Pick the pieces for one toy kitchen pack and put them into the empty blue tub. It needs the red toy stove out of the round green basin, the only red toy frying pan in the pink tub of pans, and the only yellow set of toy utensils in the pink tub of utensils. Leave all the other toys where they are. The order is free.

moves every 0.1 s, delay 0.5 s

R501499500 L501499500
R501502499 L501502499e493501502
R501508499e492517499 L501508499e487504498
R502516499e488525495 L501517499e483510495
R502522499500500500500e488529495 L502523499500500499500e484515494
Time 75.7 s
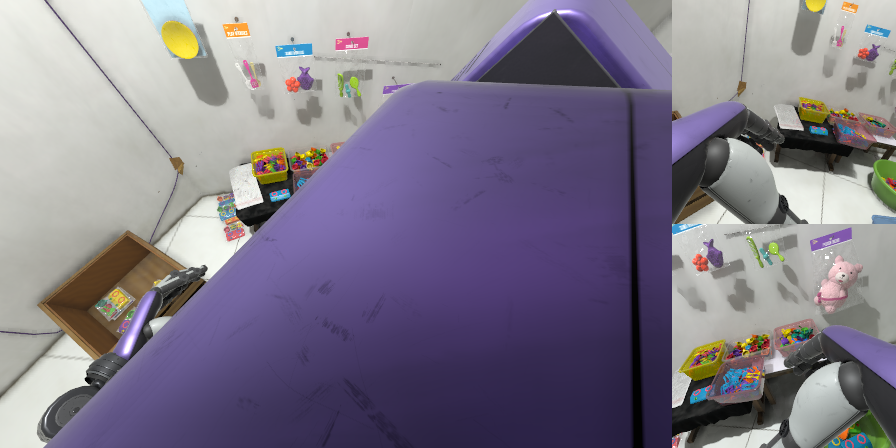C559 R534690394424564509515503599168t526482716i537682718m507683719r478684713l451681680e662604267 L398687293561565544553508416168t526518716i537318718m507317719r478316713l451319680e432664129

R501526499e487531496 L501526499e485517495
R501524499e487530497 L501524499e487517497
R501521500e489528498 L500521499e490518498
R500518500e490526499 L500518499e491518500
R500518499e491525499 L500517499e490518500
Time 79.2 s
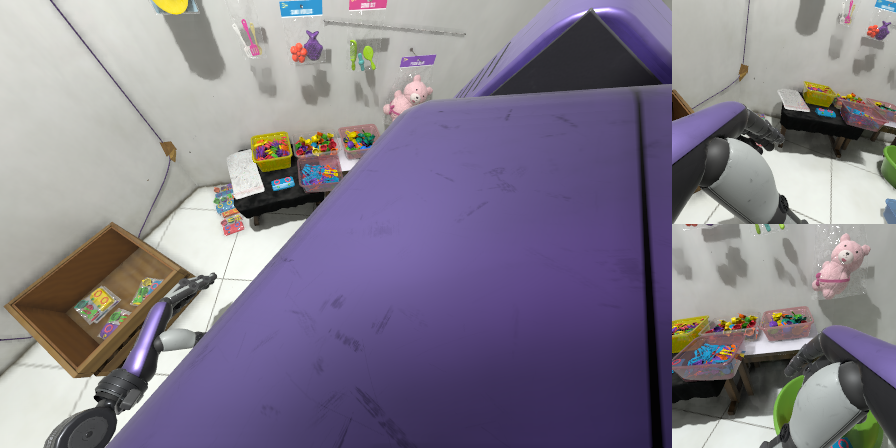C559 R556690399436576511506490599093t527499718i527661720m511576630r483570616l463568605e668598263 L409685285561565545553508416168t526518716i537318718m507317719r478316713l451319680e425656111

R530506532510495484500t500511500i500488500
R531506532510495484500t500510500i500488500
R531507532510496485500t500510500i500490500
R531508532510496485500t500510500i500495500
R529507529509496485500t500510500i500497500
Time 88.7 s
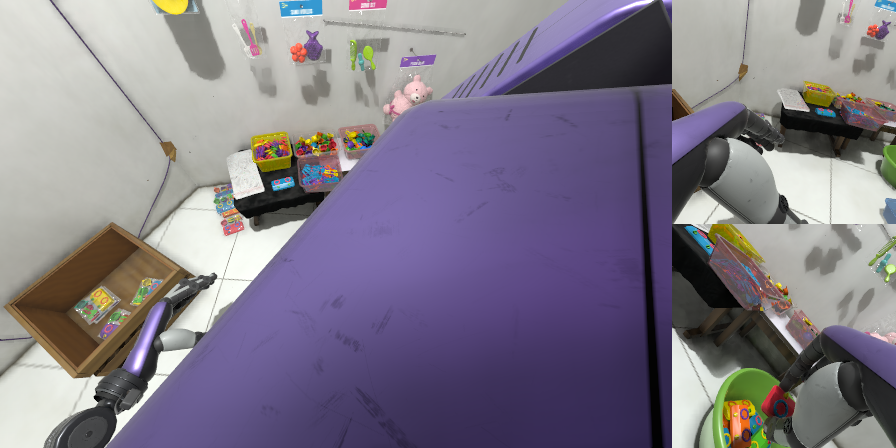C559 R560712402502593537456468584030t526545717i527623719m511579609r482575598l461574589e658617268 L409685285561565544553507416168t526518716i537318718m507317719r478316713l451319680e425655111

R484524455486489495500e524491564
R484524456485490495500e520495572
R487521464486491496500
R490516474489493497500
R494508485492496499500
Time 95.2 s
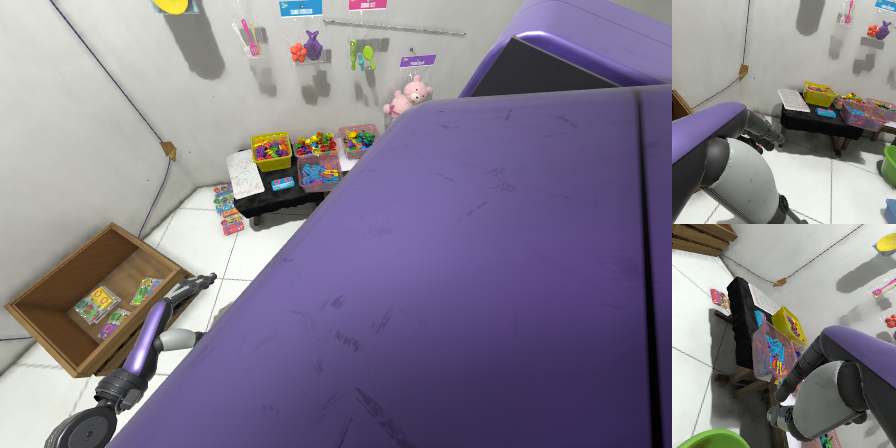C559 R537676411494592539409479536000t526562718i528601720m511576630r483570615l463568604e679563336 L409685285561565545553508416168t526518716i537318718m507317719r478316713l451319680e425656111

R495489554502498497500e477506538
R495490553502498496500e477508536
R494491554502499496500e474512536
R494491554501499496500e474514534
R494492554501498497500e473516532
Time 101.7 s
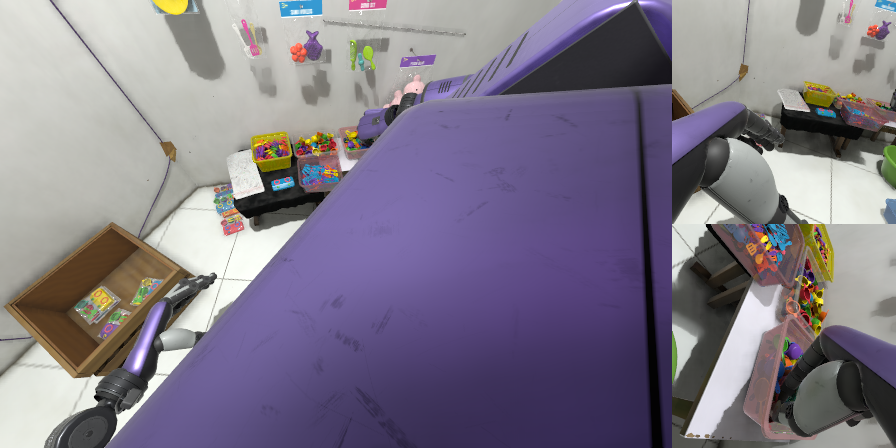C559 R549696493522585548403513522000t526569717i529594719m511577612r483572600l462572591e646564388 L409685285561565545553508416168t526518716i537318718m507317719r478316713l451319680e425656111

hold
R500497501
R500495502
R499494503
R499494504
R499494505
R500492506
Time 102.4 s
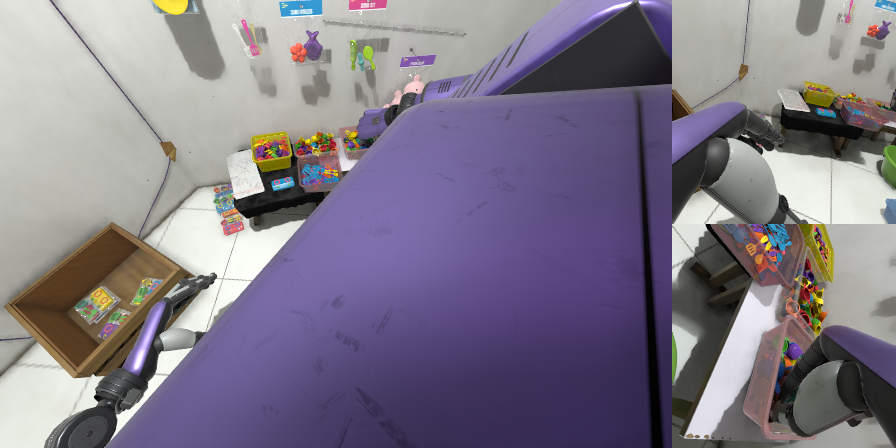C559 R549696493522585548403513522000t526569717i529594719m511579610r482575598l461573589e646564388 L409685285561565545553508416168t526518716i537318718m507317719r478316713l451319680e425656111

R499484505
R497477504t502506498r500501499
R496470502t503507498
R496469500t503509497i501492497
R497473500t502511497i501491497
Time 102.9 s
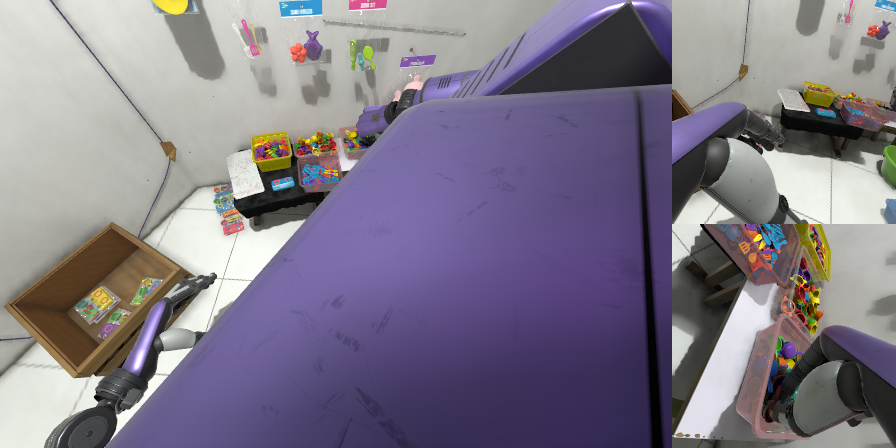C559 R548694495522585548403513522000t526569717i529594719m511579610r482575598l461573589e645563389 L409685285561565545553508416168t526518716i537318718m507317719r478316713l451319680e425656111

R498481500t502512496i501490496
R499491500t503513496i502488496
Rt503515495i502486495
Rt503512496i502489496
Rt502507498i501494498
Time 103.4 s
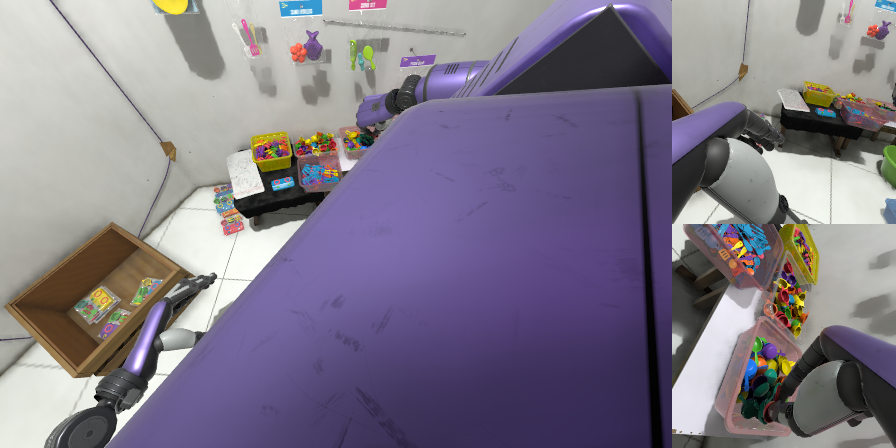C559 R547681497522585548403512522000t527569717i529594719m511579610r482575598l461573589e648563386 L409685285561565545553508416168t526518716i537318718m507317719r478316713l451319680e425656111

R500498497t502506499i501495499
R501499485500499501500
R502501471500498501500t502506498e508503491
R504502458500498502500t502507497i501492497e515506482
R504504449500497503500t502509497i501491497
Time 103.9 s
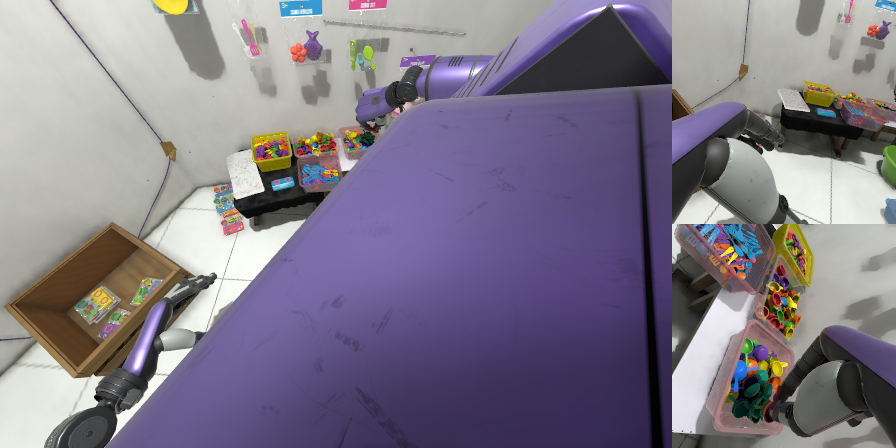C559 R546677497522585548403513522000t527570717i529593719m511579610r482575598l461573589e649563385 L409685285561565545553508416168t526518716i537318718m507317719r478316713l451319680e425656111

R505504445500496503500t502511497i501490497
R505505445499497503500t503513496i502489496
R504505445498497502500t503514495i502487495
R504506445497497502500t503515495i502487495
R504507445497497502500
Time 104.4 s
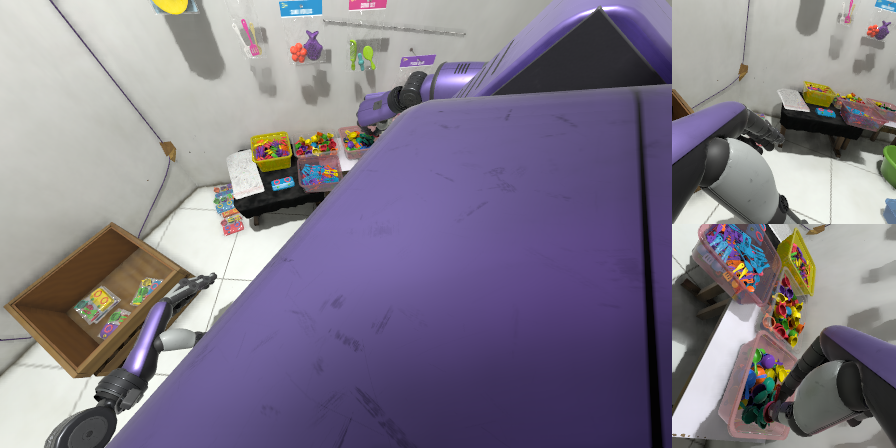C559 R547677486520585548403511520000t527569717i529594720m511579609r482575598l461573589e656566377 L409685285561565544553508416168t526518716i537318718m507317719r478316713l451319680e425656111

R504508446496497502500
R504510446496497502500
R504511446496497502500
R504513447496497501500
R503513447495497501500
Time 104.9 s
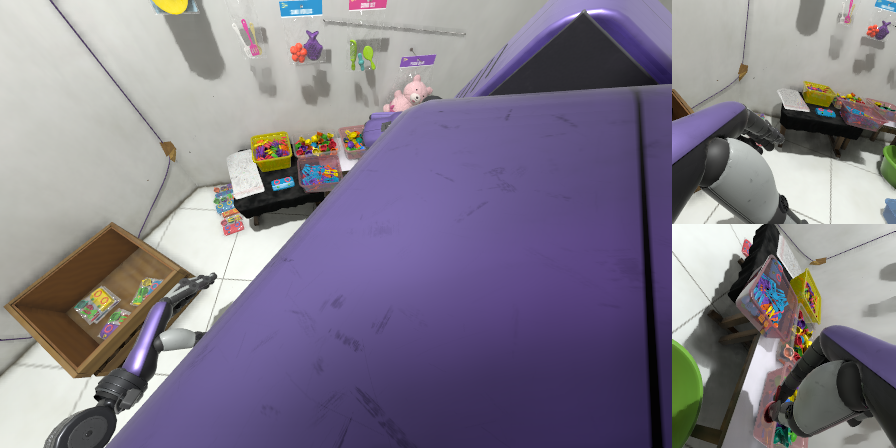C559 R548679457512585551401505514000t527570717i529593719m511579610r482575598l461573589e669574354 L409685285561565544553508416168t526518716i537318718m507317719r478316713l451319680e425656111

R504515447494497501500
R504517448494497501500
R504518449494497501500
R504519449494498500500
R503521451493498500500
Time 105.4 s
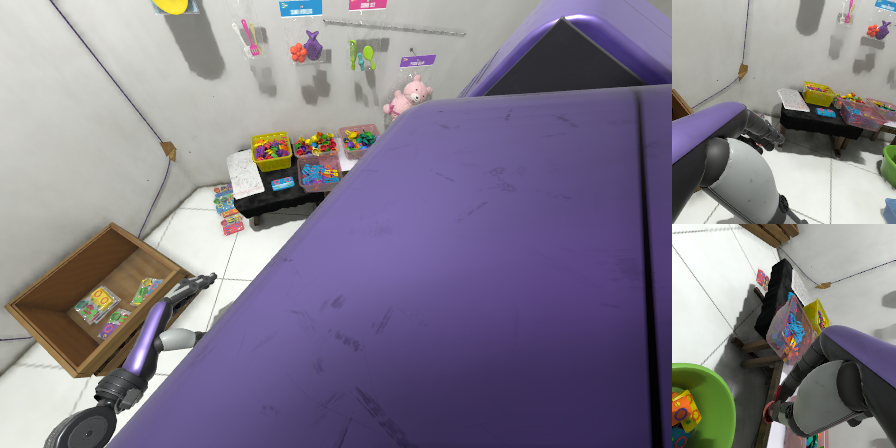C559 R550685424505587549400502508000t527570717i529593719m511579610r482575598l461573589e678576330 L409685285561565544553508416168t526518716i537318718m507317719r478316713l451319680e425656111

R503523452492498500500
R503525453492497500500
R503526453492497499500
R503528455491498499500
R503529456490499499500
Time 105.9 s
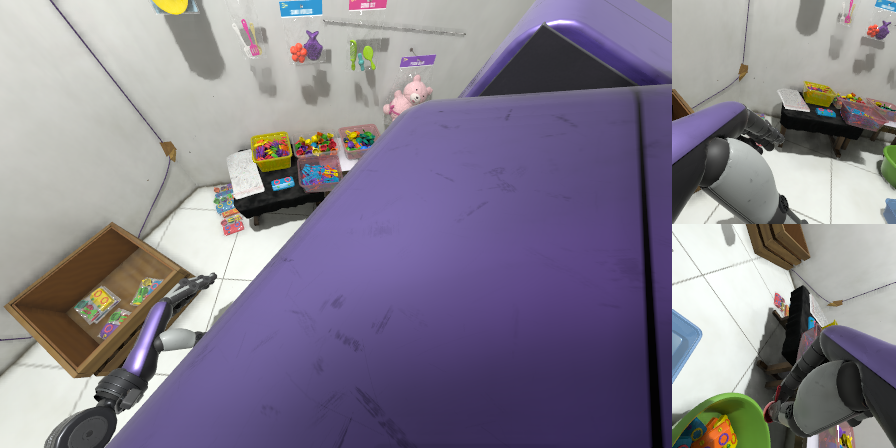C559 R551693399503590543400501504000t527570717i529593719m511579610r482575598l461573589e681576317 L409685285561565544553508416168t526518716i537318718m507317719r478316713l451319680e425656111

R503531458490499498500
R502533460490498498500
R502534461489498498500
R502534463489499498500e493517518
R502528470491499499500
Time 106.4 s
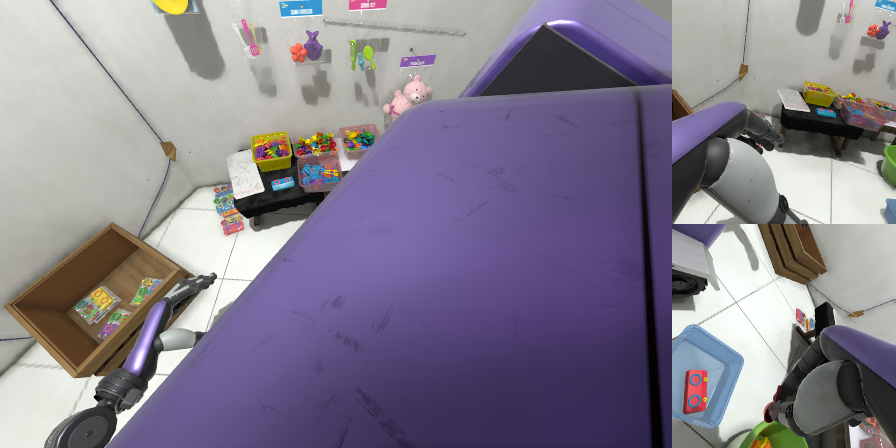C559 R553708373503594533400503500000t527570717i529593719m511579610r482575598l461573589e681578310 L409685285561565545553508416168t526518716i537318718m507317719r478316713l451319680e425656111

R501519479493499499500
R500509489
R501502496
hold
Rt503509497i501492497
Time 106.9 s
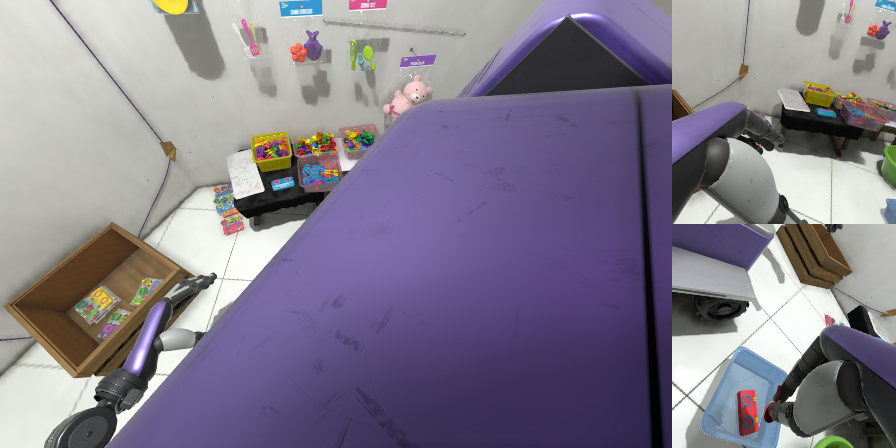C559 R554727350508598518400508497000t527570717i529593719m511579610r482575598l461573589e678586310 L409685285561565545553508416168t526518716i537318718m507317719r478316713l451319680e425656111

Rt503505499i501496499
Rt503506499
R500500501
hold
hold
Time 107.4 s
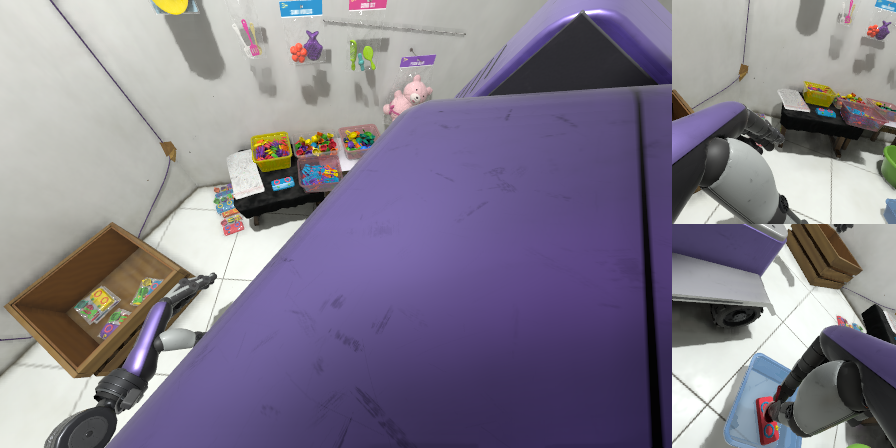C559 R554732344509599512401509495000t527570717i529593719m511579610r482575598l461573589e677588313 L409685285561565545553508416168t526518716i537318718m507317719r478316713l451319680e425656111

hold
R500509500
R500520499500500501500
R500529499t502508497i501492497
R499531499t502509497i501491497
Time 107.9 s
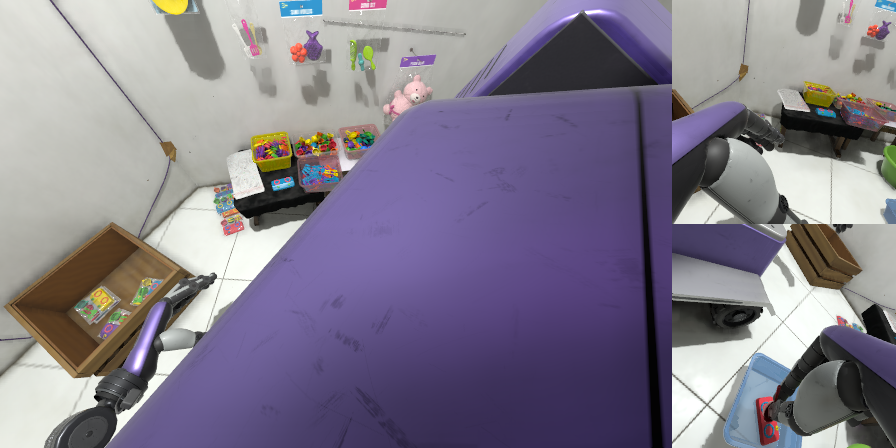C559 R554732344509599511401509495000t527569718i529594720m511579610r482575598l461573589e677588314 L409685285561565545553508416168t526518716i537318718m507317719r478316713l451319680e425656111

R499531499t502511496i501490496
R500531499t503513496i502489496
R500530500t503514495i502487495
R501528500t503515495
R501521500e491514506
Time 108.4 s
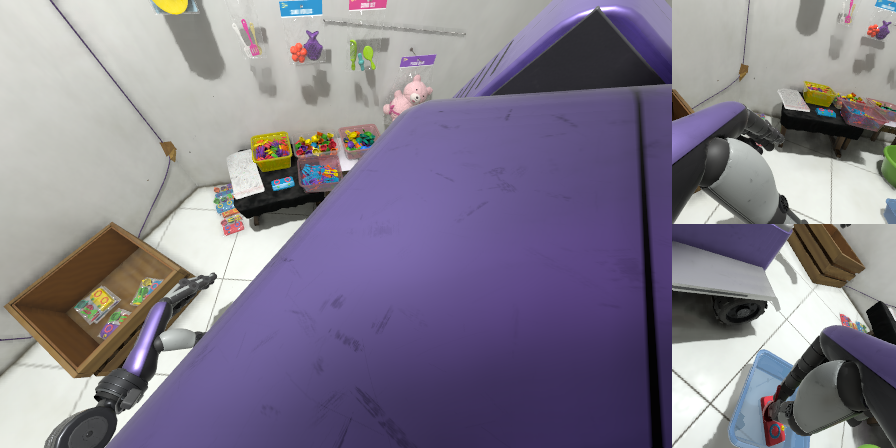C559 R554740344509599511401509495000t527569718i529594720m511579610r482575598l461573589e675593315 L409685285561565545553508416168t526518716i537318718m507317719r478316713l451319680e425656111

R500515500t503514496e493511503
R500509500
R500505499
R500502500
Rt502509497i501491497
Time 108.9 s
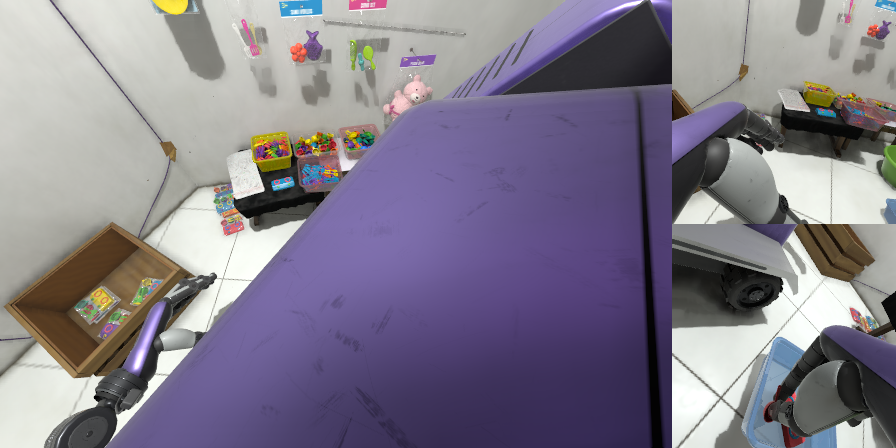C559 R554759344509599511401509495000t527570717i529593719m511579610r482575598l461573589e668605317 L409685285561565545553508416168t526518716i537318718m507317719r478316713l451319680e425656111

Rt502505499i500495499
Rt502506498
Rt502504499i501496499
Rt500502499i500498499
Rt500499500i500501500l500500501
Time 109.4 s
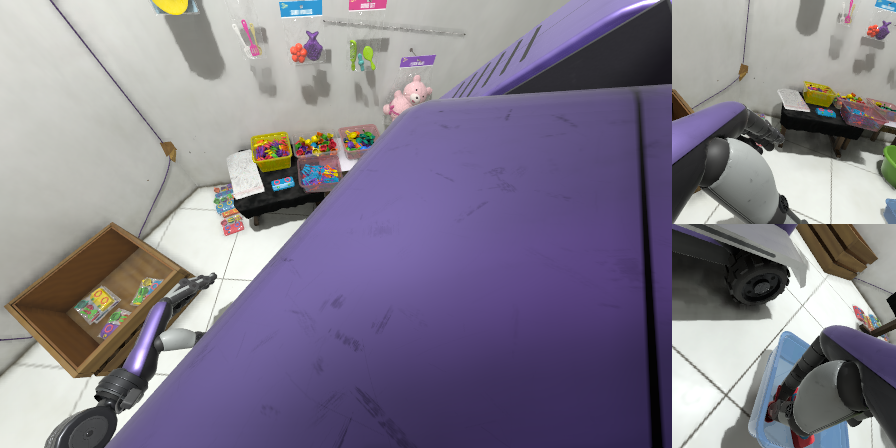C559 R554764344508599511400508495000t527570717i529593719m511579610r482575598l461573589e667607317 L409685285561565545553508416168t526518716i537318718m507317719r478316713l451319680e425656111

Rt500499500i500502500l500500501
Rt500498500i499504500l501500500
Rt500496500i499505500l501500500
Rt500492500i499509500m500498509r500496505l501497506
Ri499507500m500499507r500497506l501498506
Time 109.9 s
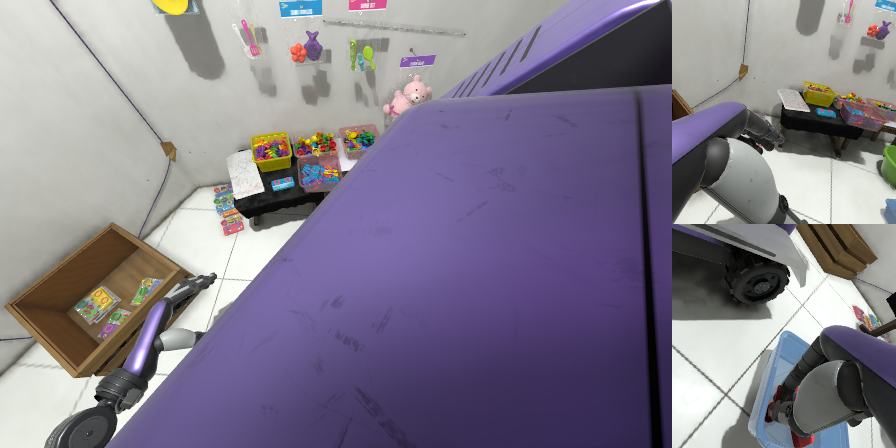C559 R554764344508599511400508495000t527568718i529594720m511579609r482575598l461573589e667607317 L409685285561565545553508416168t526518716i537318718m507317719r478316713l451319680e425656111

Rm500498512r500497511l502496506
Ri500502500m499501507l501498507
R500497500m499502506r500500506l501499507
R500488500m499500504r500500504
R501478500m499500504r500500504l501500503
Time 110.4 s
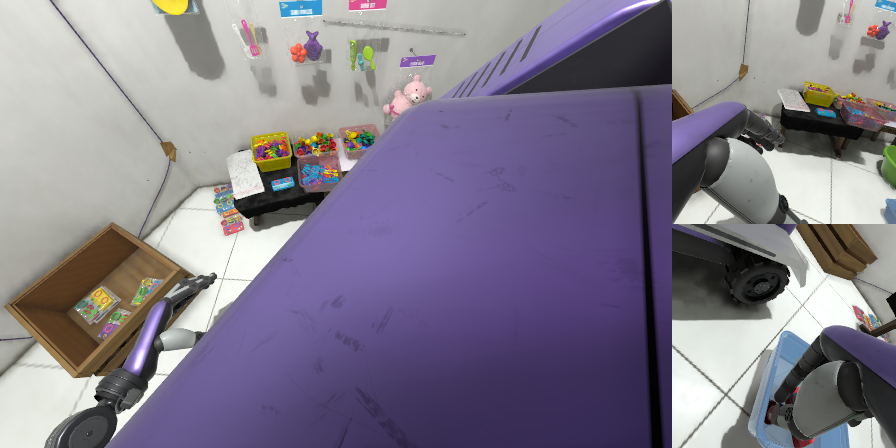C559 R554764344508599511400508495002t527561718i528602719m511577615r483573601l461571593e667607317 L409685285561565545553508416168t526518716i537318718m507317719r478316713l451319680e425656111

R500467499i501500500l501500502
R500461500m499499503r500499502
R499458501501500500500
R498458503502500501500e510482492
R497458506503500501500e508485490
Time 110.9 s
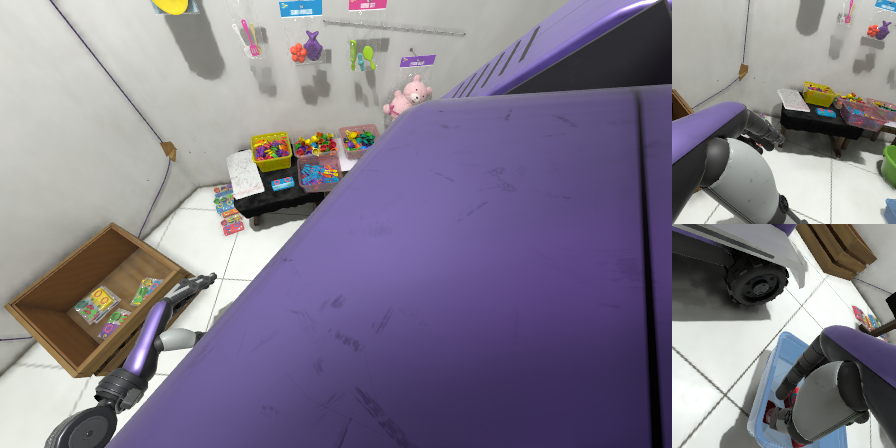C559 R554760344508599511400508495006t527559718i528605719m510577626r483571613l462568603e669604317 L409685285561565545553508416168t526518716i537318718m507317719r478316713l451319680e425656111

R495458509504499501500e507486492
R492459513506499502500m499500500e505490489
R491461516508499503500e503493488
R492469515508499502500i501500500
R493479512507500502500m499500500
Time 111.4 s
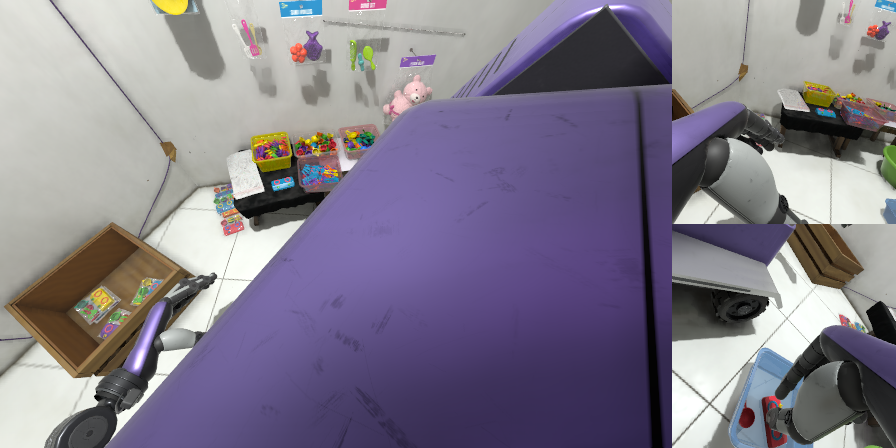C559 R553738345505599513400506495005t527559718i529605719m509576630r483570615l463568604e676590313 L409685285561565545553508416168t526518716i537318718m507317719r478316713l451319680e425656111

R496490507504500501500i501500500
Rm499500500
Rm499500500
R501499500
Ri502501501m499500500
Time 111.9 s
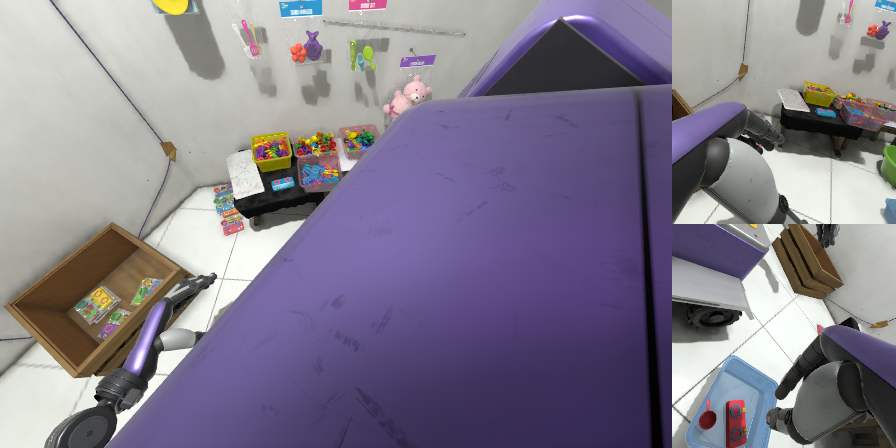C559 R548718353500597525400502494005t527559718i530604719m509576630r483570615l463568604e680583307 L409685285561565545553508416168t526518716i537318718m507317719r478316713l451319680e425656111

Rt499492502i500512503
Rt498469505i499537505
Rt499444503i499549503m499499500
Rt501439497i500552497
Rt501456493i500540493m499500500
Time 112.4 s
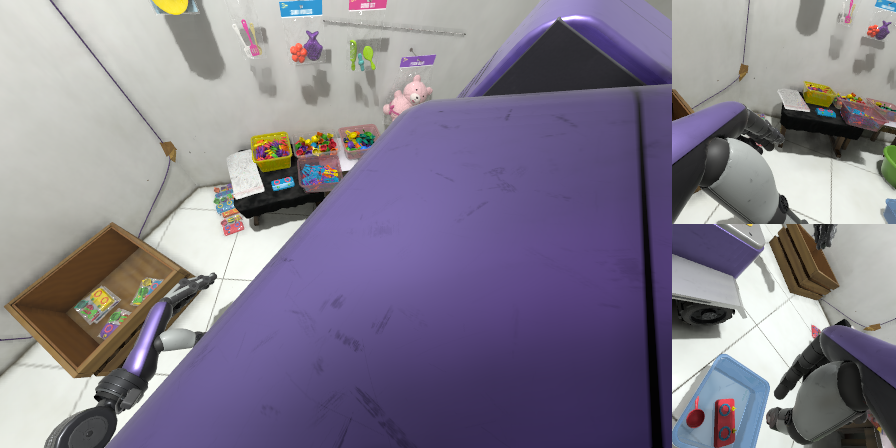C559 R547716354500596527400502494005t527559718i531604719m508577630r483570615l463568604e680583306 L409685285561565545553508416168t526518716i537318718m507317719r478316713l451319680e425656111

Rt501479495i501524494
Ri498510497m501500500
hold
Ri497500500m502500500
hold
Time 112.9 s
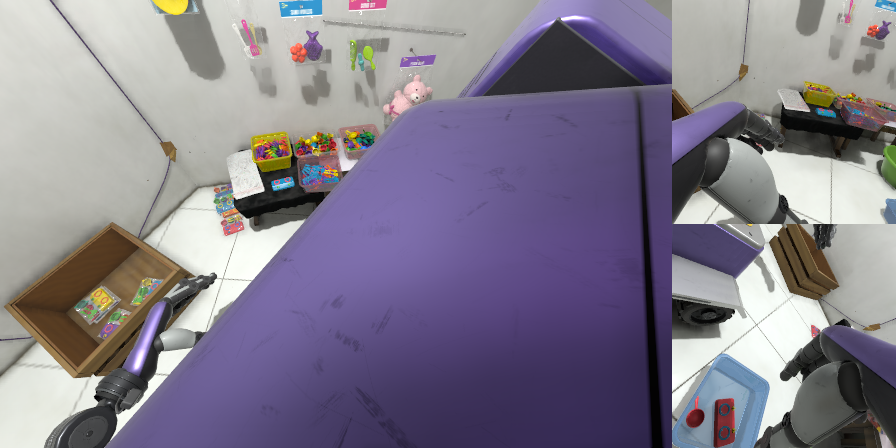C559 R548716354500596527400502494089t526502721i532659724m506576630r483570615l463568604e680583306 L409685285561565545553508416168t526518716i537318718m507317719r478316713l451319680e425656111

Ri498499500m502500500
R500499501500501501500t500509501i499496501
R498494508499504502500t500516502i499489502m501500500
R495489516499508503500t500515501i499483502m501500500
R491484524498513505500t500512500i499486500
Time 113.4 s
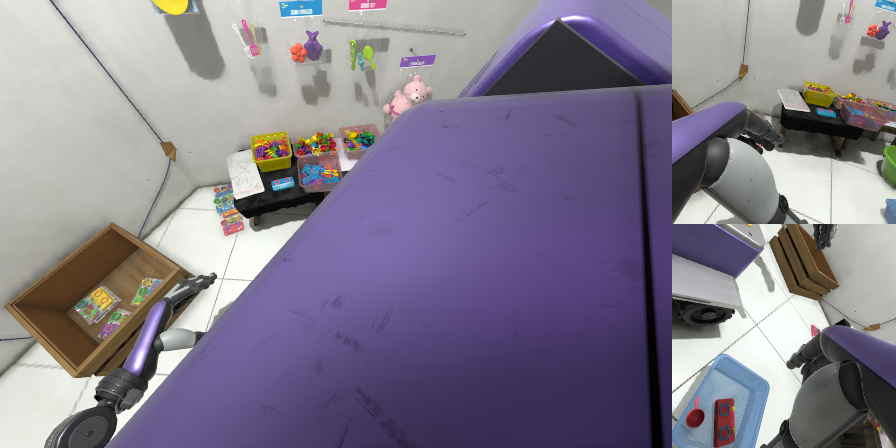C559 R548716354500596527400502494122t526482716i529683718m507576630r483570615l463568604e680583306 L409685285561565545553508416168t526518716i537318718m507317719r478316713l451319680e425656111

R490481529498516507500t500510499i499490499m501500500
R490479532498516507500t499511500i499490500
R490479532498516507500t499513500i499487500
R489479531499517507500t500512500i500488500
R490479531500517507500t500510500i500489500
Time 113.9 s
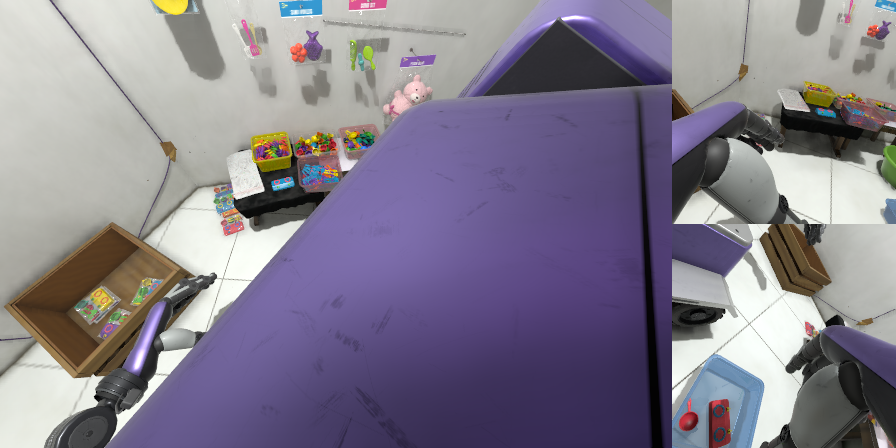C559 R546714358499597526400499500099t527497718i527669720m510576630r483570615l463568604e679584304 L409685285561565545553508416168t526518716i537318718m507317719r478316713l451319680e425656111

R490478531500516506500t500509500i500488500
R490479532500516506500t500510500i500488500
R490479532500517507500t500509500i500488496
R489479531500517507500t500509498i500488488
R489479530500517506500t500509492i502488481
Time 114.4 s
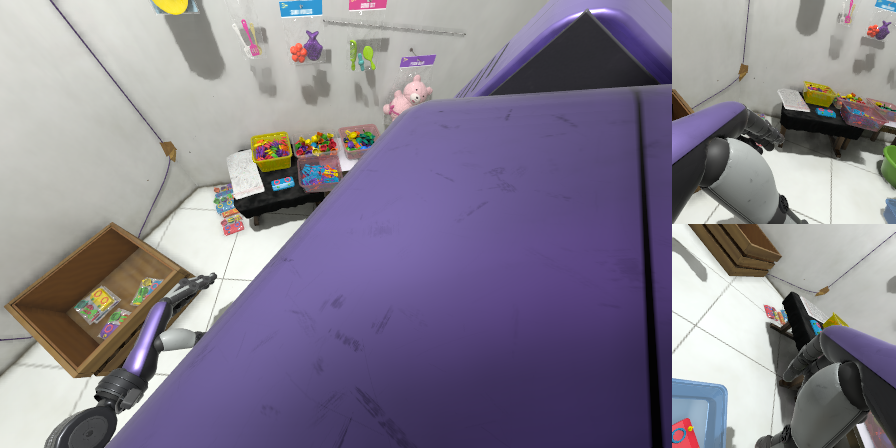C559 R540703375493598520406487532070t526516718i526648719m511576630r483570615l463568604e675595292 L409685285561565545553508416168t526518716i537318718m507317719r478316713l451319680e425656111

R490479531500517506500t501509487i503489484e458548493
R490479531499517506500t501506488i502490492e463542505
R490479531499517506500t499501496i501490498e467537513
R489479531500517506500t501503496i501494500e466535516
R489478531500516506500t503512492i501495500e467533520
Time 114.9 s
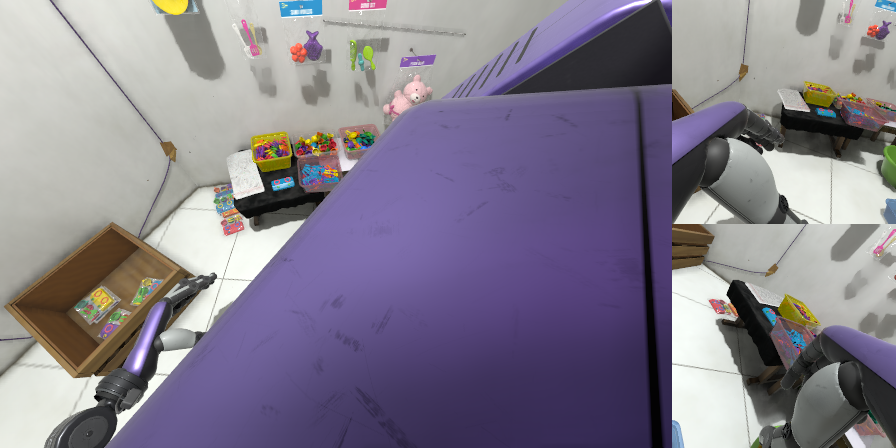C559 R533690394486597518425478563041t526533716i527625710m511576630r483570615l463568604e657621278 L409685285561565545553508416168t526518716i537318718m507317719r478316713l451319680e425656111

R489479531500516506500t503513492i501495500e465532524
R490479532499516506500t501509496i500496500e459534525
R489478531499517506500t500505499e462529531
R489478531499517506500t500505500e462527534
R489478531499516505500t500504499i500498499m500500499e451530531
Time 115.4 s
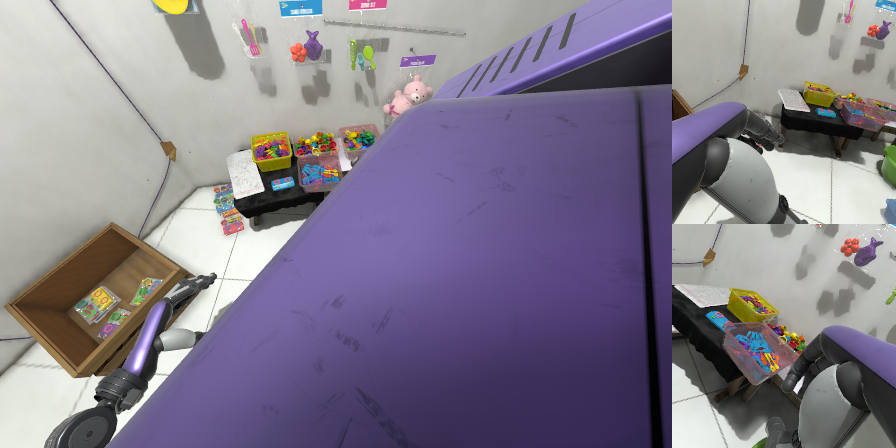C559 R527679411479596518453474584025t527542702i530611698m511576630r483570615l463568604e641638283 L409685285561565545553508416168t526518716i537318718m507317719r478316713l451319680e425656111

R489480530499515505500t501505498i501494497m500500496r500501497l501501497e444530529
R491482524500513504500t500499499i500498499m500501500r500500501l501500500e451523525
R494488517500510502500t500502499i500496499m500500499r500500498l500500499
R497493509t499499501i499502501m500500503r500500502l500500502
R499497503501501500500l500500501
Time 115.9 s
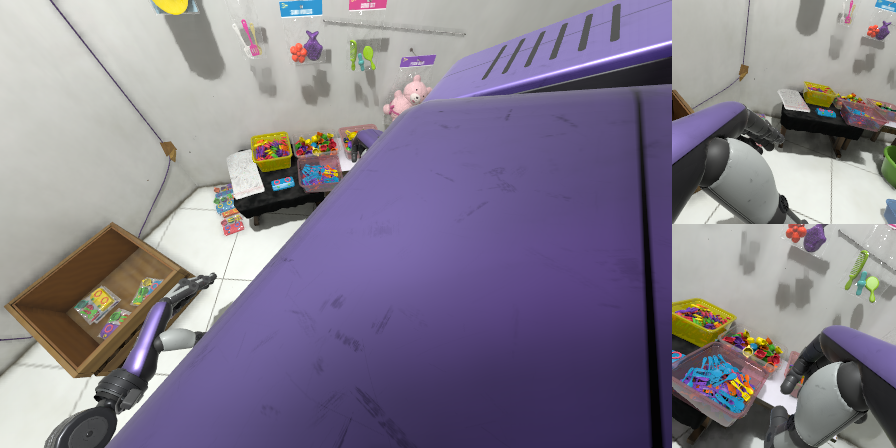C559 R520668428473594521486474596009t529556696i530607698m511576630r483570615l463568604e621653297 L409685285561565545553508416168t526518716i537318718m507317719r478316713l451319680e425655111

Rt500499501
Ri500500501m499501501
R500500501
R494505505499501498500i501500500
R486510510498502496500
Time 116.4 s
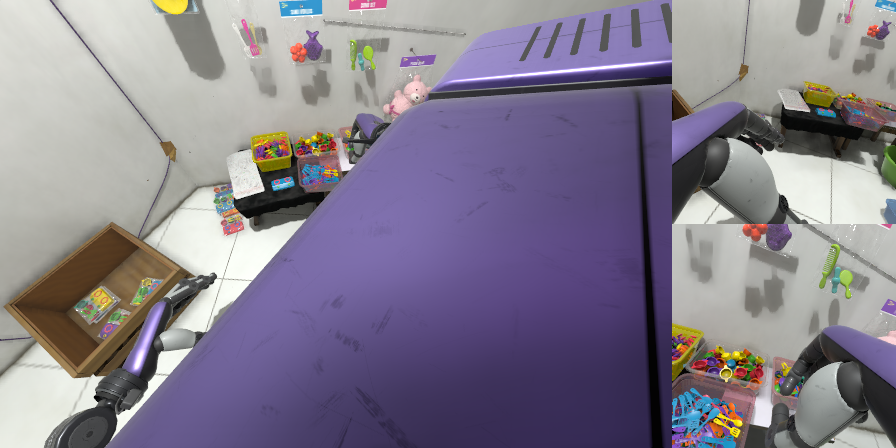C559 R517661438471593524505476597005t529559695i530605697m511575629r483570615l463569604e607659304 L409685285561565545553508416168t526518716i537318718m507317719r478316713l451319680e425656111

R479515516498502494500m499500500
R475517519497502494500
R473519520497503494500
R473519520497503493500
R473518520497503493500e464501533
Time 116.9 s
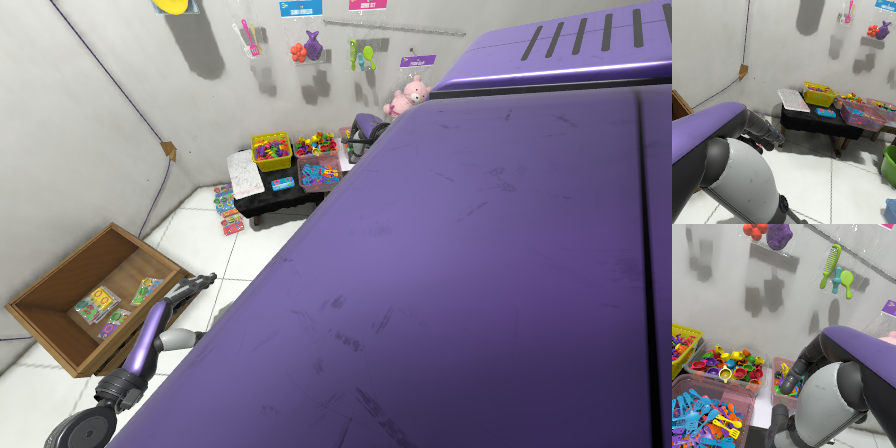C559 R516663439472593524505476597007t529558695i531606699m510576630r483571616l463568604e605660305 L409685285561565545553508416168t526518716i537318718m507317719r478316713l451319680e425656111

R473517520498502494500
R479514516499501496500
R485511511499501497500
R493504506m499500500
Ri501500500
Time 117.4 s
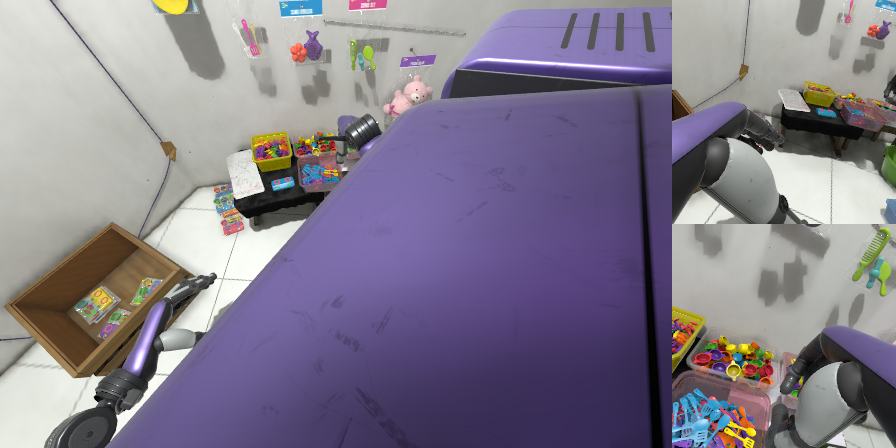C559 R503673449485597519508482598007t529558696i531606698m510576630r483571616l463568604e587663321 L409685285561565545553508416168t526518716i537318718m507317719r478316713l451319680e425656111

hold
R501499499m499500500
R500501498
R500505494499499501500
R501511488498498502500
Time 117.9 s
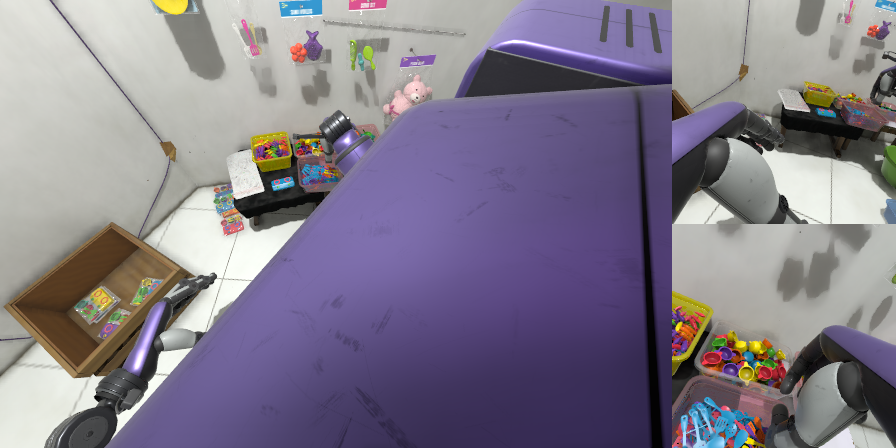C559 R493681457494599515510485598007t529558696i532606698m509576630r483571616l463568604e574663332 L409685285561565545553508416168t526518716i537318718m507317719r478316713l451319680e425656111

R501518483498497503500
R501522479498496503500m499500500
R501522479498496503500
R501520482498497503500e512502485
R500518489
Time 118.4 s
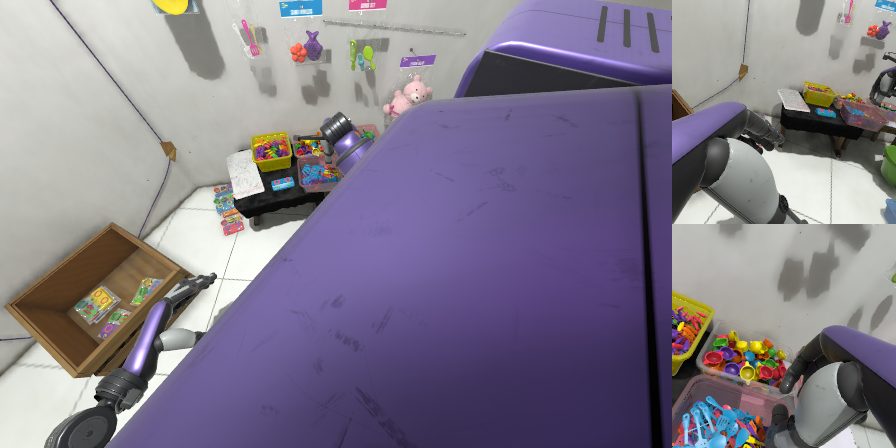C559 R493682455493599515509486599007t529558695i533606698m508576630r483571616l463568604e576664329 L409685285561565545553508416168t526518716i537318718m507317719r478316713l451319680e425656111

R500515496499499501500i501500500
R499510499m499500500
R500507500
R500504500
R500502500
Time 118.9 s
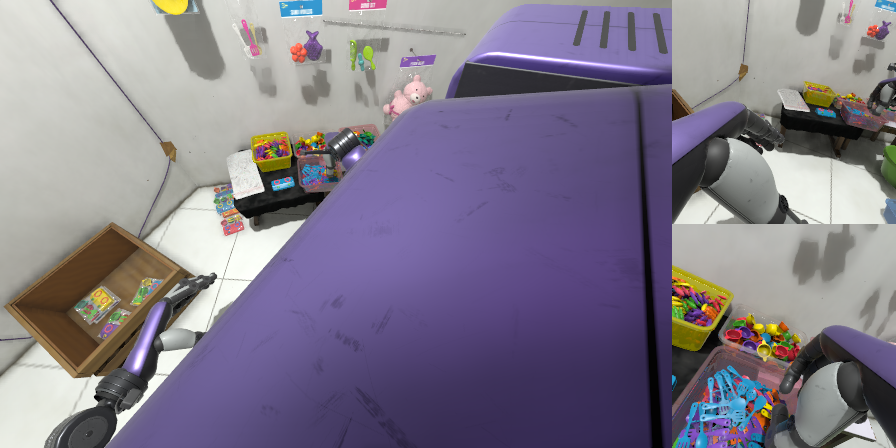C559 R493693445487599511503489599007t529558696i533606698m508576630r483571616l463568604e583664320 L409685285561565545553508416168t526518716i537318718m507317719r478316713l451319680e425656111

hold
hold
Rt500504500i500496500m501500500
Rt500505500i500495500
Ri500495500
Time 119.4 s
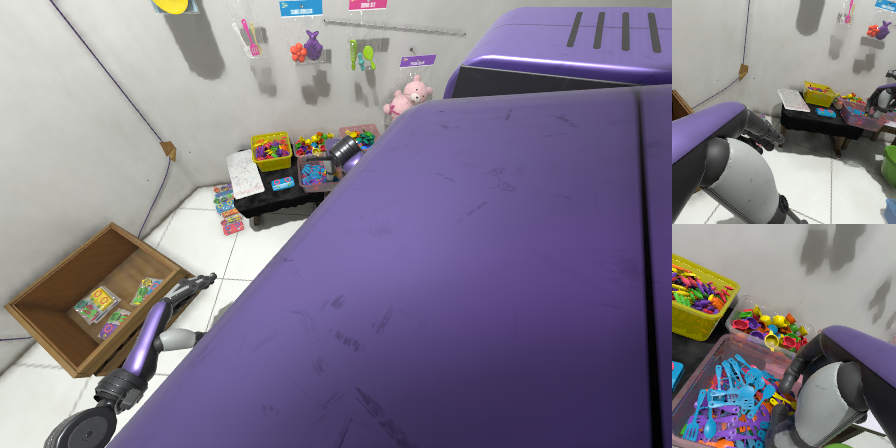C559 R493699444486599510502491600007t529558695i534606698m507576630r483571616l463568604e584665317 L409685285561565545553508416168t526518716i537318718m507317719r478316713l451319680e425656111

Rt500503500i501495500
Ri501495500
Rt500498500i499499499
Rt500500499i498498498m501500499r500500499l501500499
Rt501503498i499497497m501500495r500500495l501501496
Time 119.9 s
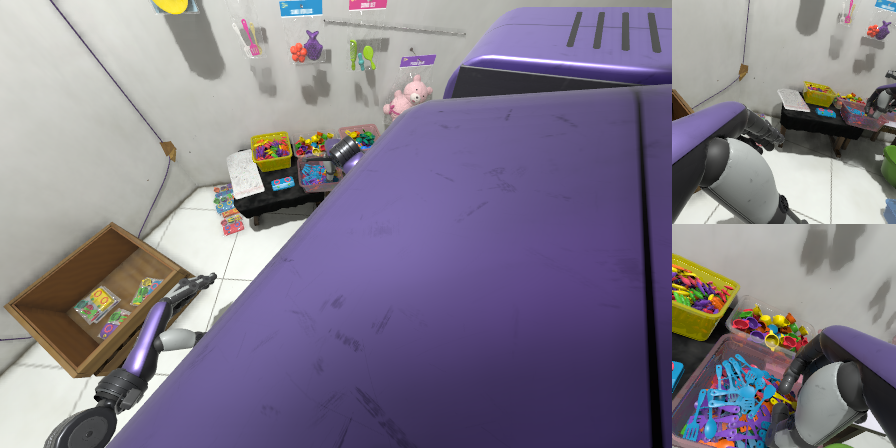C559 R492699444486599510502490600001t530562696i534602698m508576630r483571616l463568604e584665317 L409685285561565545553508416168t526518716i537318718m507317719r478316713l451319680e425656111

Ri499497499m501499494l501501495
Rt501505498i500496498m501500494r500500495l501501496
Rt500503499m501500494r499500495l500501496
Ri500496499m501500495r499501495l500501496
Rm501501496l500501497
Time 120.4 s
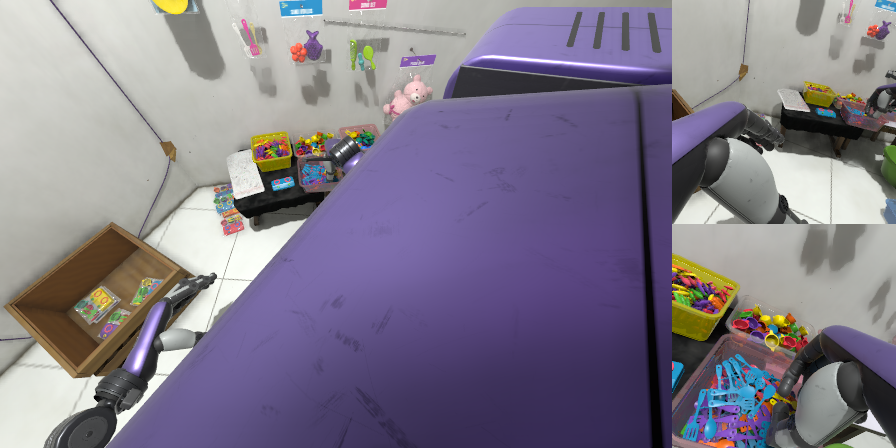C559 R492699444486599510502490600000t529562696i533599698m509576629r483571615l463569604e584665317 L409685285561565545553508416168t526518716i537318718m507317719r478316713l451319680e425656111

Ri499496498r500502498
hold
hold
hold
R498498500501500493500
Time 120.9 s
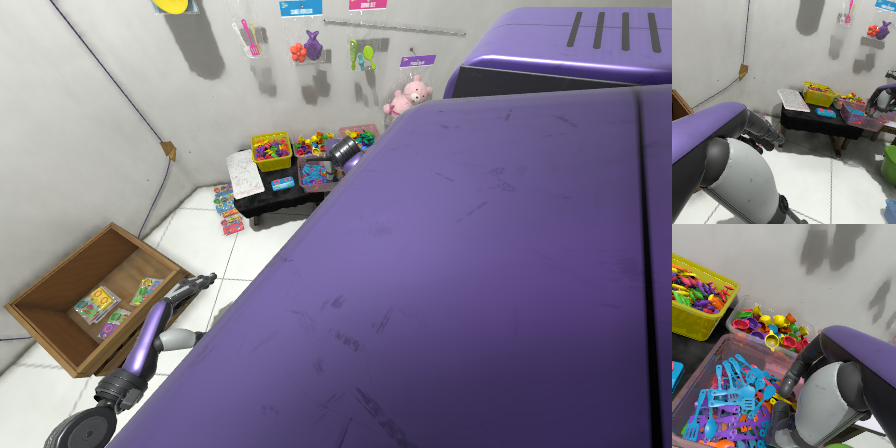C559 R492699444486599510502490600000t530562695i533599698m510576619r482571607l462570596e584665317 L409685285561565545553508416168t526518716i537318718m507317719r478316713l451319680e425656111

R496496500501500485500
R495495499501501481500
R497496499501500481500
R497497499501499481500
R497496500501500483500
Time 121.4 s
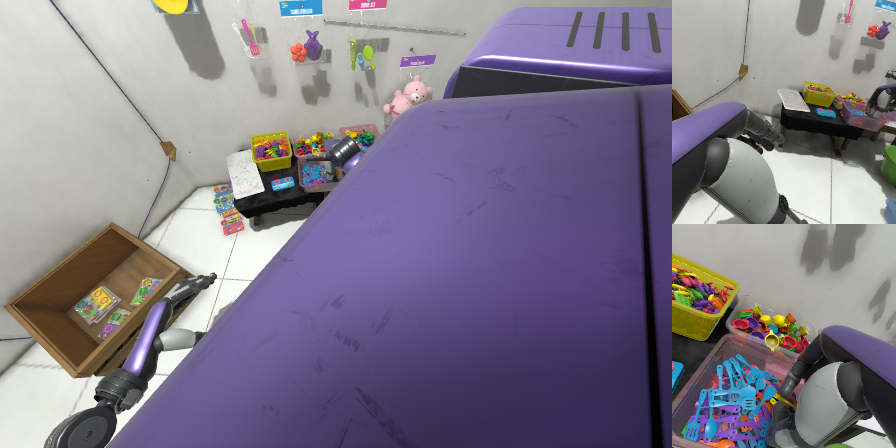C559 R492699444486599510502490600000t530562695i531598698m511577617r483572605l462571595e584665317 L409685285561565545553508416168t526518716i537318718m507317719r478316713l451319680e425656111

R499494500500500489500
R502492500
R505488500t499503499e499497509
R506485501
R506479500
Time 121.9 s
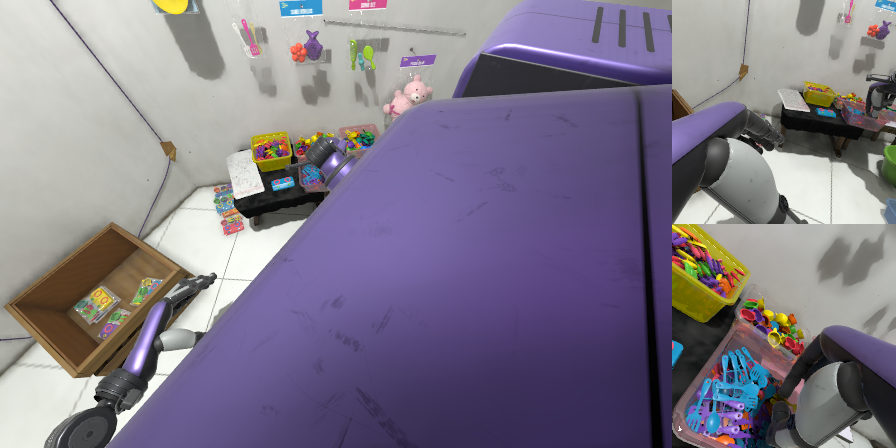C559 R493698444518597514499486599000t530562695i531598698m511577617r483572605l462571595e573664327 L409685285561565545553508416168t526518716i537318718m507317719r478316713l451319680e425656111

R506475500
R505471500
R504472501
R502483500
R500494500
